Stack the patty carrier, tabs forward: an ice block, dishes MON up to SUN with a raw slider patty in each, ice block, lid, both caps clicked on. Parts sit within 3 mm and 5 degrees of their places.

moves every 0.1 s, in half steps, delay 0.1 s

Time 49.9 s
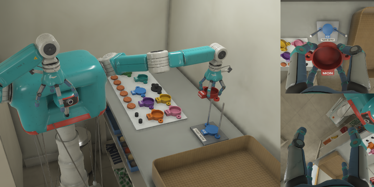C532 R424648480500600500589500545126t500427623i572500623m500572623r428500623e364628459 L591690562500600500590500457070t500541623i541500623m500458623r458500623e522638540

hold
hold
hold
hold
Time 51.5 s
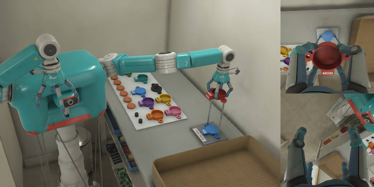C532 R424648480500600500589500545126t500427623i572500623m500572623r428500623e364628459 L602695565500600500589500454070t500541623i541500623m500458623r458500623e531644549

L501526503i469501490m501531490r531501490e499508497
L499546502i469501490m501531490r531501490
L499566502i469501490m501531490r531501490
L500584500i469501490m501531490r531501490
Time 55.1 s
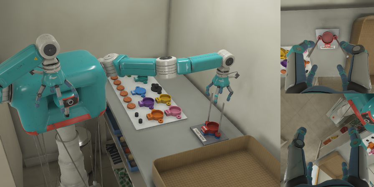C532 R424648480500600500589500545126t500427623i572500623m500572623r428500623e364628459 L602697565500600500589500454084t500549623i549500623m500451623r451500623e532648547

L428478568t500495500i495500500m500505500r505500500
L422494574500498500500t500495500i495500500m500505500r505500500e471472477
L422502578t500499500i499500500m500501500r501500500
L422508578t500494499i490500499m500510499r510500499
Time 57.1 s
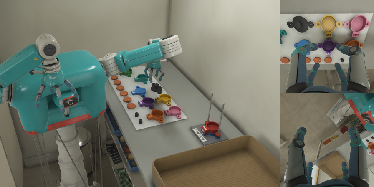C532 R424648480500600501589500545126t500427623i572500623m500572623r428500623e364628459 L520717645500600500590500457066t500540623i539500623m500460623r461500623e540636584

L425532573
L427532574
L427530574
L427530574
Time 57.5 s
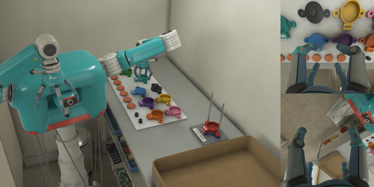C532 R424648480500600501589500545126t500427623i572500623m500572623r428500623e364628459 L504725660500600500591500457066t500540623i539500623m500460623r461500623e539640608

L425532573500498500500
L425532573
L427530574
L427530574
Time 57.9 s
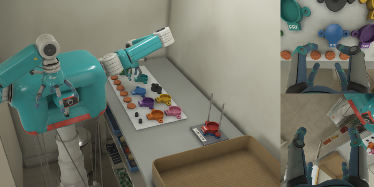C532 R424648480500600501589500545126t500427623i572500623m500572623r428500623e364628459 L490731674500600500591500458066t500540623i539500623m500460623r461500623e533645626

L425532573
L426532571
L434528564
L444524556
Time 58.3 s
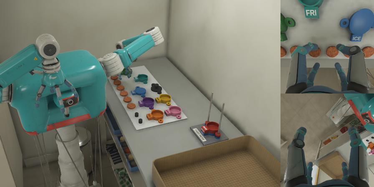C532 R424648480500600501589500545126t500427623i572500623m500572623r428500623e364628459 L472739692500600500591500458066t500540623i539500623m500460623r461500623e517653648

L462514536
L480506519500498500500
L493502508
L498500503
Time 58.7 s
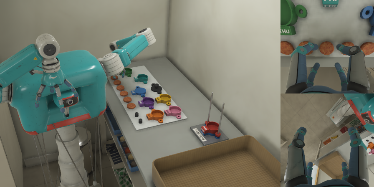C532 R424648480500600500589500545126t500427623i572500623m500572623r428500623e364628459 L465742698500600499591500459066t500540623i539500623m500460623r461500623e512656653

hold
hold
hold
hold
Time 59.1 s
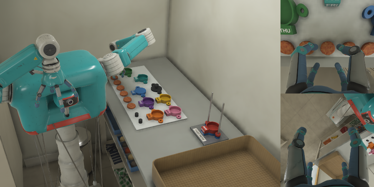C532 R424648480500600500589500545126t500427623i572500623m500572623r428500623e364628459 L465743699500600500591500459066t500540623i539500623m500460623r461500623e511656653

hold
L501498498
hold
hold
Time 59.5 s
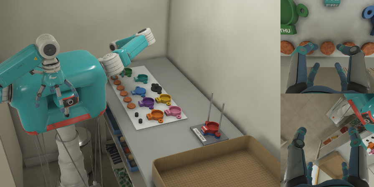C532 R424648480500600500589500545126t500427623i572500623m500572623r428500623e364628459 L465742699500600500591500459066t500540623i539500623m500460623r461500623e511656653

hold
L497520498
L495542497
L495552497
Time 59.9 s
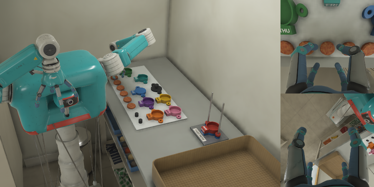C532 R424648480500600500589500545126t500427623i572500623m500572623r428500623e364628459 L465744698500600500591500459066t500540623i539500623m500460623r461500623e511657654

L497552498
L498538499502500501500
L500520500
L500508500
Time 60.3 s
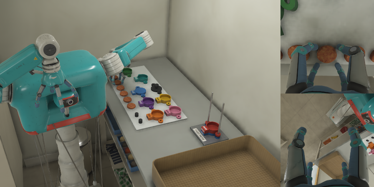C532 R424648480500600500589500545126t500427623i572500623m500572623r428500623e364628459 L464755698500600500591500459066t500540623i539500623m500460623r461500623e508662656

hold
hold
Lt500496500i496500500m500504500r504500500
Lt500488500i488500500m500512500r512500500
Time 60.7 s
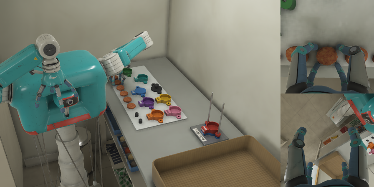C532 R424648480500600500589500545126t500427623i572500623m500572623r428500623e364628459 L464756698500600500591500459066t500540623i539500623m500460623r461500623e508662656

Lt500488500i488500500m500512500r512500500
Lt500497499i495500499m500505499r505500499
Lt500495498i491500497m500509497r509500497
Lt500494498
